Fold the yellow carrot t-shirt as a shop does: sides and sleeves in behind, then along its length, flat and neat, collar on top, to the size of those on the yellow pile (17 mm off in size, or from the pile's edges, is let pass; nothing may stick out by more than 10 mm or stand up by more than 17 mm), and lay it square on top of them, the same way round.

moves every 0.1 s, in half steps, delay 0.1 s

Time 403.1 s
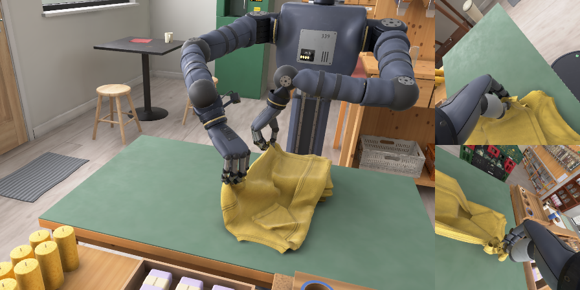C524 R512612450500600500570500429000t517550620i522559627m504554625r487549622l473550609e484553543 L545616508537593492590462480000t509456622i517444625m503442626r488449622l472448610e626566489

R514494510500506500500 L513480502503500514500
R519494510500508500500 L518476502503500516500
R522496509500508500500 L517478500503500516500
R522498507500508500500 L516484498503500516500
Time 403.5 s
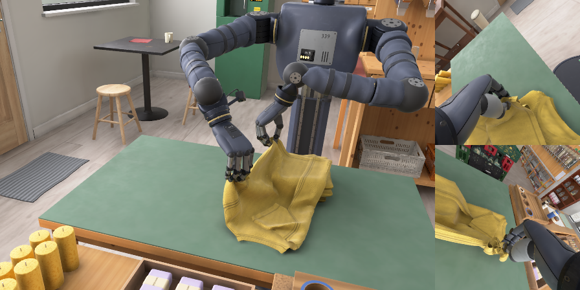C524 R516611452500600500567500426000t517550620i522559627m504554625r487549622l473550609e482552544 L548612508528596494594471479000t509456622i517444625m503442626r488449622l472448610e632567488

R521498505499508498500 L516488498503500516500
R522498503499508498500 L516490497503500516500
R522500501500508500500 L518494496503500516500
R523502498500512500500 L518498496503500514500r500501500
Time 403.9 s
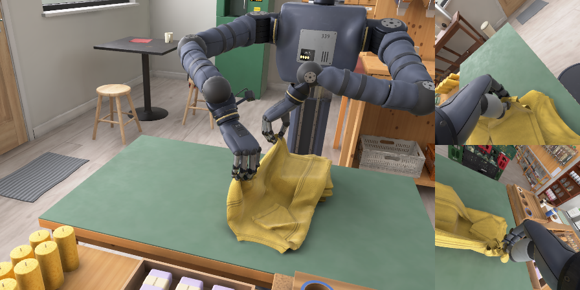C524 R520611453500600500562500422000t517550620i522559627m504554625r487549622l473550609e481551545 L551610508516599496596483479000t509456622i517444625m503442626r488449622l472448610e642568488

R526506495500518500500 L518502496504500511500
R529512492500520500500 L518506496504500511500
R531516491498520501500 L518508496503500514500
R531518493498520501500e514492485 L519510493503500514500
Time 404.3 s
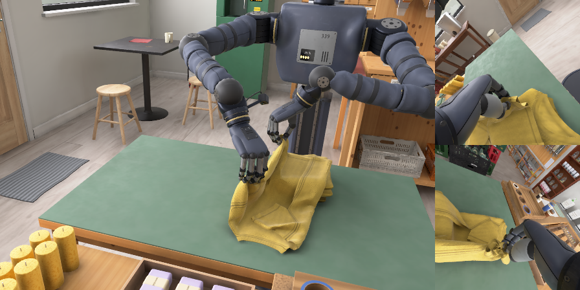C524 R526613451500600500551500414000t517550620i522559627m504554625r487549622l473550609e482550544 L554611507507600498597493478000t509456622i517444625m503442626r487449622l472448610e650571489

R531520493500518500500e515488484 L519510493502500512500
R531522491500518500500e520496480 L518510496502500512500
R526524491500520500500 L516512497504500511500
R526522491503520501500 L515510495504500511500
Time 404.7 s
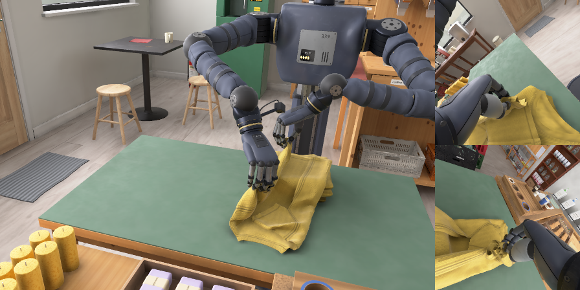C524 R533617450500600500539500408000t517550620i522559627m504554625r487549622l473550609e485549540 L558613506497600500598503479000t509456622i517444625m503442626r487449622l472448610e659574492

R525524493504520501500 L515512495502500512500
R524522491504518501500 L515512495503500514500
R523524492505518502500 L515514495503498514500
R521526493505518502500 L515514495502500512500
